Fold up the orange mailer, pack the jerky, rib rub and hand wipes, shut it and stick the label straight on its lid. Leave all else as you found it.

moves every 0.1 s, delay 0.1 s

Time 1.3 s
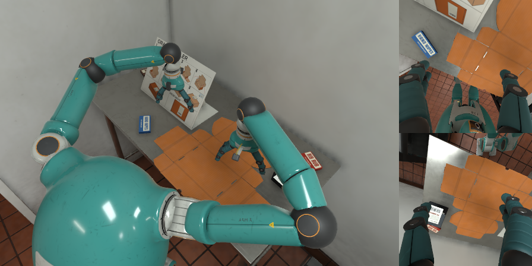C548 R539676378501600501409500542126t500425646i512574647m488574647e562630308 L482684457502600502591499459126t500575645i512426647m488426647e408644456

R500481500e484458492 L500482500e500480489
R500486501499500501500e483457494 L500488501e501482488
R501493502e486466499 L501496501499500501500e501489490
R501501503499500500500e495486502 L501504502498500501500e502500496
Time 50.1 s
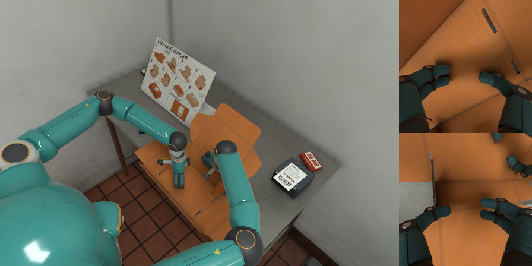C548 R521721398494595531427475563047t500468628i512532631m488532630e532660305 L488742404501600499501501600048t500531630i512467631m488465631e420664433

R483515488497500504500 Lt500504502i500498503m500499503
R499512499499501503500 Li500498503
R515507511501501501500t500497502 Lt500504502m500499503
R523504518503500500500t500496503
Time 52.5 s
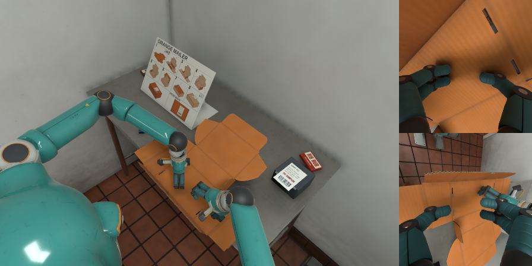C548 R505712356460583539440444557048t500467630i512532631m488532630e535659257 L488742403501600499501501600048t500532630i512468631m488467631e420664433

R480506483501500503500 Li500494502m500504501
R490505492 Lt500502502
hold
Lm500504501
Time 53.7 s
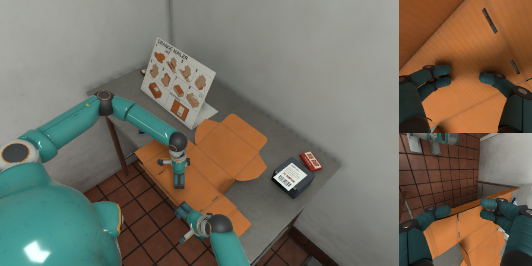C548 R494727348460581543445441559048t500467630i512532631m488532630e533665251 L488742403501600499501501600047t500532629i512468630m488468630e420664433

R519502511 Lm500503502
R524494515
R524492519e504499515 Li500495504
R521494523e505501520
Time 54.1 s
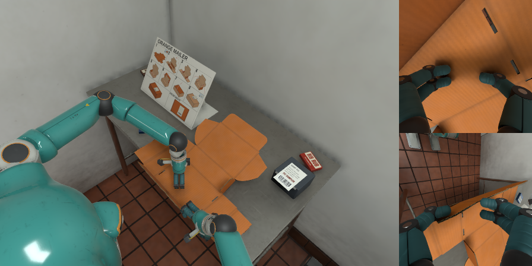C548 R502726353461581544446441560048t500467630i512532631m488532630e534666256 L488742403501600499501501600047t500532629i512468630m488468630e420664433

R515496527e505504524 Lt500503502
R508496529
R499495529500500500500 Lt500503502
R491495528
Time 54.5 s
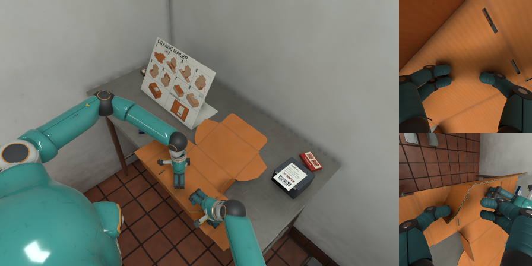C548 R507724364461581544446441560048t500466630i512532631m488532630e536668266 L488742403501600499501501600047t500532629i512468630m488469631e420664433

R483495523 Lm500502502
R476496518
R472498512t500501499
R471501508
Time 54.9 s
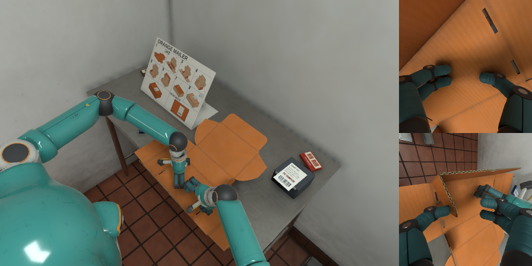C548 R498722373461581544446441560049t500466630i512532631m488532630e537669276 L488742403501600499501501600047t500532629i512468630m488469631e420664433

R474505504 Lm500501502
R477507501e500502508
R480508499e500502506
R483506499e500502505
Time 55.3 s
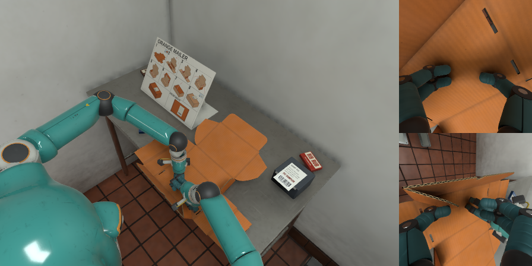C548 R487724374461581544446442560048t500467629i512532631m488532630e537670279 L488742403501600499501501600047t500532629i512468630m488468631e420664433

R496490501 Li500494504
R509474503t500500501
R516468503499499500500 Lm500500501
R517471504498497498500
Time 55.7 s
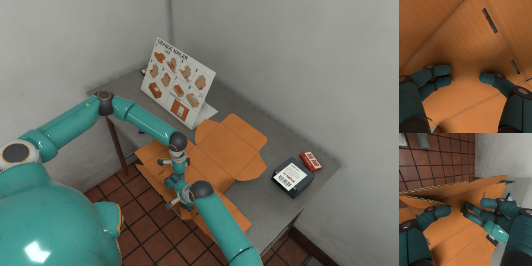C548 R486717374461581544446442560048t500467629i512532631m488532630e537665279 L488742403501600499501501600047t500532629i512468630m488468631e420664433

R520479503495492494500
R522487502492488491500
R523492501491485489500
R522494500491484488500
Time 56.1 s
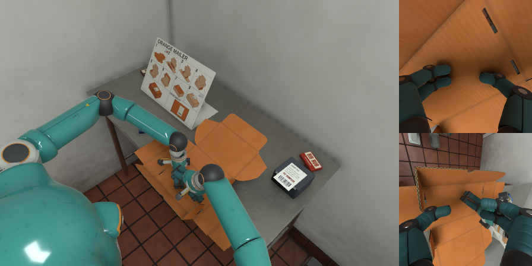C548 R495709374465588532432453556048t500467630i512532631m488532630e537659286 L488742403501600499501501600047t500532629i512468630m488468630e421664433

R523495500491485487500 Lt500504502
R522495501491485488500
R518496501492488490500
R513497501494492493500
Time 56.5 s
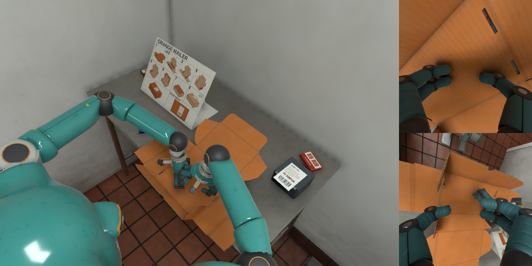C548 R504706373476596513414473543048t500467630i512532631m488532630e535654294 L488742403501600499501501600047t500532629i512468630m488468630e421664433

R507499501497496496500 Lm500500502
hold
hold
Lm500499502
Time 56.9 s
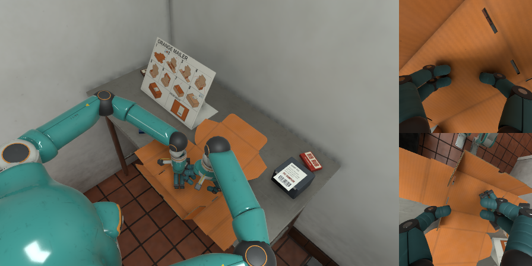C548 R507705373481598508410479539048t500467630i512532631m488532630e535653296 L488742403501600499501501600047t500532629i512468630m488468631e421664433

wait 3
R501502502
hold
R501501501
hold
L499507503
L499498503
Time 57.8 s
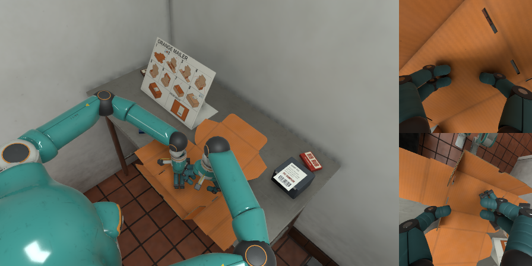C548 R507706373481598508410479539048t500467630i512532631m488532630e535653296 L488742403501600499501501600047t500532629i512468631m488468631e420664433

L499483502m500499501
L499466500t500500499e498477501
L500455499t500498499i500503498m500501499
L500454499i500505497
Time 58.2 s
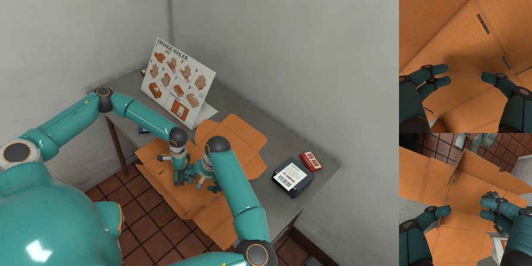C548 R507705374481598508410479539048t500467630i512532631m488532630e534652296 L488731404500600500500500600053t500535631i512463634m488467632e419656434

L498458500499499501500t500499499i500505497m500501499
L496460502498498500500
L485467507494493499500
L470478514489485498500e457491519
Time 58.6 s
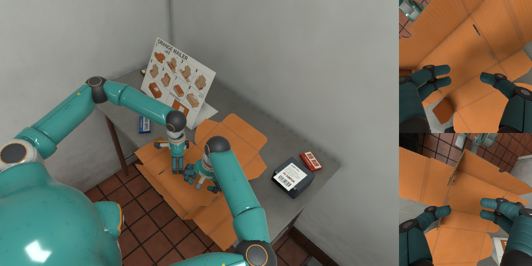C548 R507706374481598508410479539048t500467630i512532631m488532630e534652296 L486713405501600498498502600049t500533630i512468631m488468631e414648436

R498504504499497498500 L458488519485480497500e441497523
R494510511499492495500 L454491520482478497500e432501520
R490517518498486492500 L454496514481478496500
R488523525497480489500 L457503501483480494500
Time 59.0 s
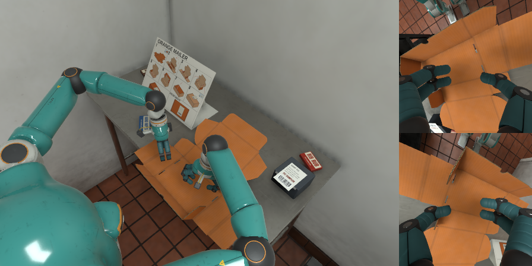C548 R505708377485599506406484531048t500467630i512532631m488532630e532653303 L468706412510597476469526591049t500534629i512468631m488468631e385647444

R488530524497480489500 L460514486484482493500
R490531518498486491500e487508529 L463522474484483492500
R495533510499492495500e492511517 L468524470486485492500
R498536504500497498500e496516507 L475519474489488494500
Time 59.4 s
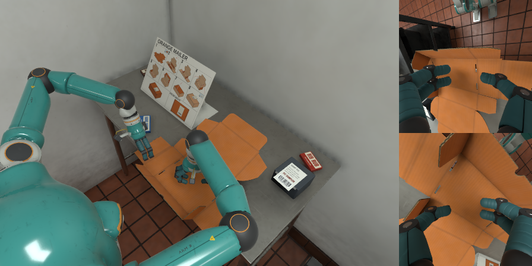C548 R501721386499600500400499507048t500467630i512532631m488532630e527658316 L451713404530587460451550571049t500533629i512468631m488468631e359650443

R500537500 L486512484493493496500
R501536500
R500534500 L499502499
R500528500
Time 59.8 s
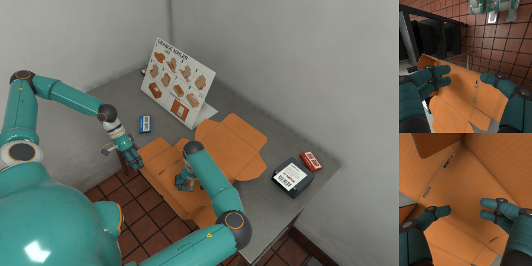C548 R501737386500600500400500506048t500467630i512532631m488532630e526666317 L446717398538581456447558562049t500533629i512468631m488468631e353650441

R500522499 L500500500499500500500
R500517500 L500501500
R500514499
hold
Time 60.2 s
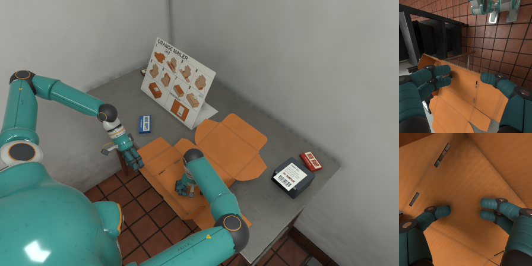C548 R501743386500600501400500506048t500467629i512531629m488532629e525669317 L446717398538581455447559561049t500533629i512468631m488468631e353650441

Ri500501502
Ri500501503m500501503
hold
Rt500501503
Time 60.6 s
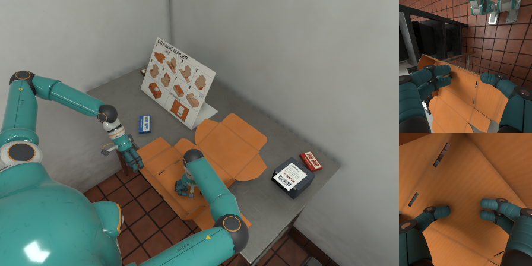C548 R501743386500600501400500506048t500466628i512531629m488532629e525669317 L446717398538581455447559561049t500533629i512468631m488468631e353650441

Ri500502504
Rm500501504 L502499503
Rt500501503i500502504
R500513499i500502504m500502504 L502499502
hold
